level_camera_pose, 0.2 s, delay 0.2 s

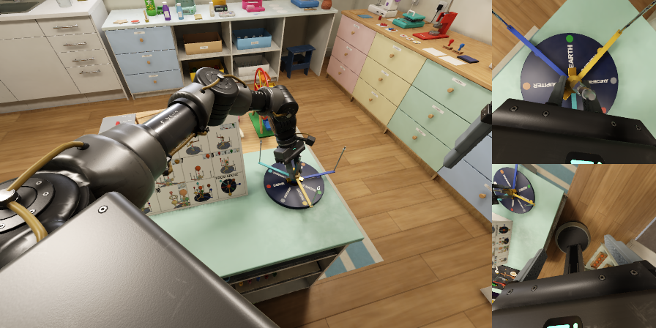R 327 212 167, 0 100 0, 81 0 -59, 110. L 182 618 513, 32 89 -32, -72 0 -70, 30. Base. Head 36 48. Camera 683, 0 74 67, 100 0 0
R582553292500600500581500441110 L546655378532589468428500430030 B500500500 E500500

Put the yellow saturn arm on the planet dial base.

L546655378532589468428500430045
